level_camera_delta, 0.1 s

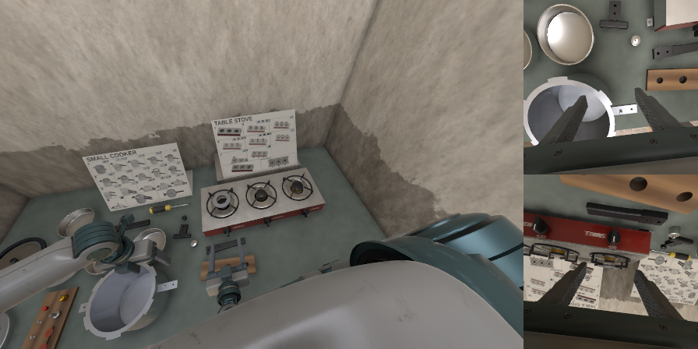R -137 702 210, -22 39 89, -97 0 -24, 90. L -375 667 129, 0 100 0, 97 -1 25, 90. Base. Camera 852, 0 78 62, 100 0 0

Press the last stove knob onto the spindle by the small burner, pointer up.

done
